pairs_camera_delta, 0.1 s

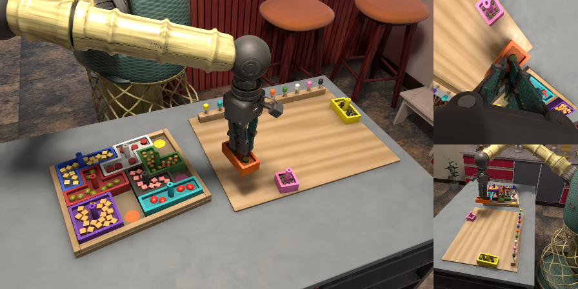R 59 -3 875, -2 73 69, -64 52 -57, 9. Base. Camera 748, 2 -73 -69

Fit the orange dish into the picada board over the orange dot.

position x=-62 y=+15 z=-16 rotation rx=+0.1 ry=-0.3 rz=+0.3 grip=-3 | base forward=+0 left=+0 turn_left=+0.0
